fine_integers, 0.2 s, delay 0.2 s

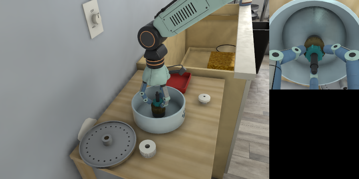R 472 5 917, 1 0 -100, -5 100 0, 42, tips 0 -28 146, 26 15 146, -25 14 147. Base. Camera 186 500 1373, 51 -65 -57, -83 -54 -13
47168,547,91687,-722,31336,36,4210,0,-2790,14639,2593,1530,14623,-2535,1439,14655,0,0,0

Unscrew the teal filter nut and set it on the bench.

47157,550,91682,-737,31337,37,3355,0,-2735,14661,1918,1158,14726,-2235,1284,14580,11,1,0
